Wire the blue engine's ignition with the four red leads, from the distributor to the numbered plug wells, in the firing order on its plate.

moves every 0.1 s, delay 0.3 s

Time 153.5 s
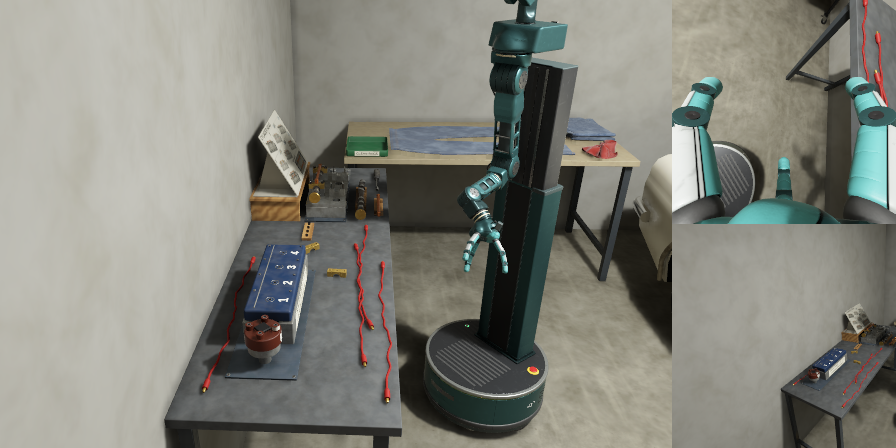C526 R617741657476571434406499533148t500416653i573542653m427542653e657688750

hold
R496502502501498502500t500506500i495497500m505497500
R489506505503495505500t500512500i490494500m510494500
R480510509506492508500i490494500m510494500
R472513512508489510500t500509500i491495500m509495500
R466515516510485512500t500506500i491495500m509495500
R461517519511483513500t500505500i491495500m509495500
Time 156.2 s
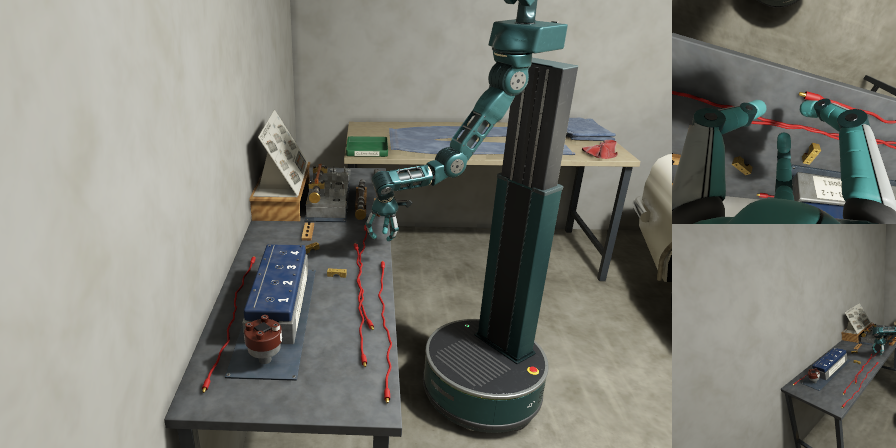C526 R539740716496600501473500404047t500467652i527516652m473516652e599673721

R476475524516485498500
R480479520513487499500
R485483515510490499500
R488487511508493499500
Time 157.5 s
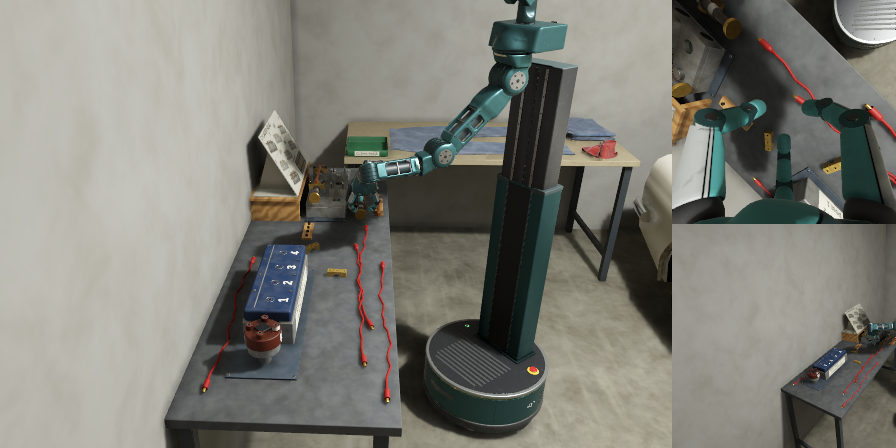C526 R522721735496593537511537408049t500467652i528516653m472516653e588664718

B541500491
B549499489
B556499487
B561499487
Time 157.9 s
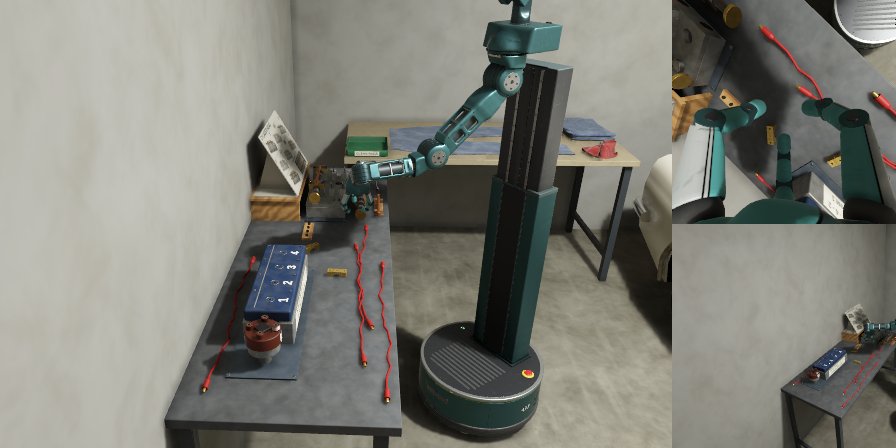C526 R512721731496593537509537408049t500467652i528516653m472516653e577664713

B566499487
B570499486
B573499485
B574499485
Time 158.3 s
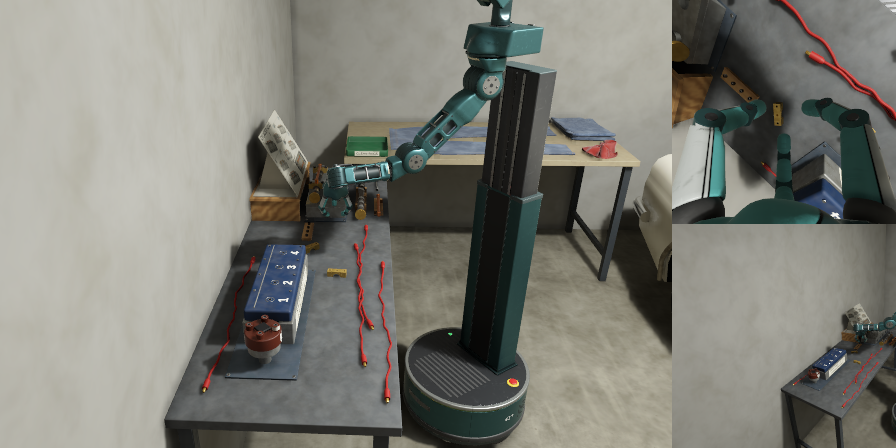C526 R494721725498593537506537407049t500467652i528516653m472516653e561664706

B574499484
B574499484
B572499485
B568499485
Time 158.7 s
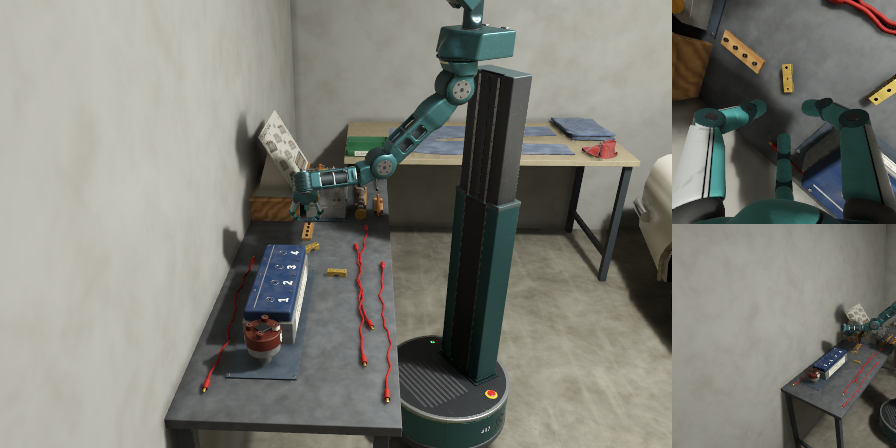C526 R467721716499593537502537407049t500467652i528516653m472516653e535664694

B563499487
B558499488
B552499490
B544499491
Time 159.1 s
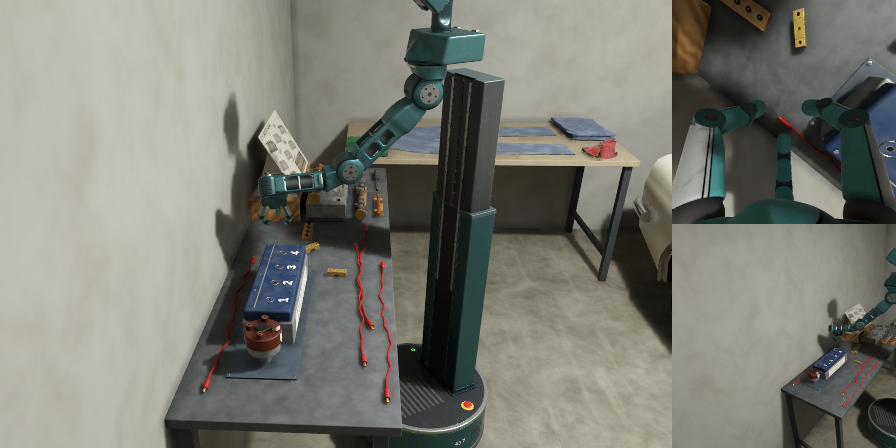C526 R442721708501593537498537407049t500467652i528516653m472516653e508664684

B536500493
B527500495
B518500497
B508500497
